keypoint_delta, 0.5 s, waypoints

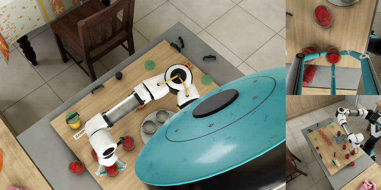R -144 1379 399, 0 100 0, 28 0 -96, 53, tips 0 -34 199, 29 17 200, -28 16 200. Base. Camera 1461, 0 88 48, 100 0 0

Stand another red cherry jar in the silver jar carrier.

R518482509503500483500500518t500529492i465480487m535480487 B500499500
